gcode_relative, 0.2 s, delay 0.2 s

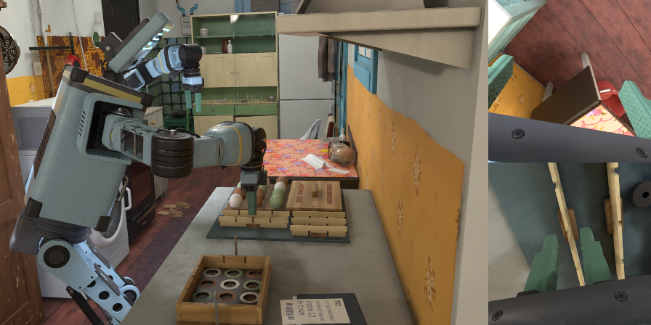R 393 -430 66, 0 -1 -100, 55 83 -1, 23. L 430 168 295, 0 0 -100, 0 100 0, 110. Base. Camera -148 -1580 540, 40 88 -25, 91 -42 -3

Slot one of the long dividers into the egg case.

T1 G91 G1 X0.1 Y0.3 Z-11.3
